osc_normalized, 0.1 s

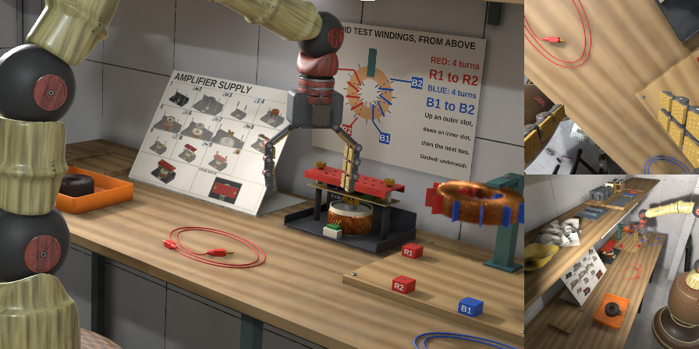R 561 -116 166, -1 -1 -100, 78 -62 0, 132. Base. Camera -681 -995 585, 76 60 -25, 63 -77 6

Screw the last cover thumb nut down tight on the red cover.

done
